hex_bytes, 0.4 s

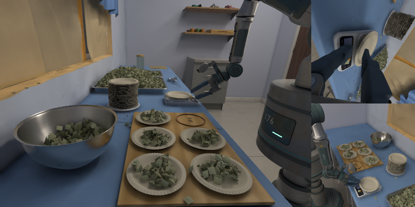R 228 269 985, -81 57 15, -57 -82 9, 29. Base. Camera 342, 1 33 94, 100 -3 0

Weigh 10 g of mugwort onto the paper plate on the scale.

94489A824AEE6B889EA7D800800800
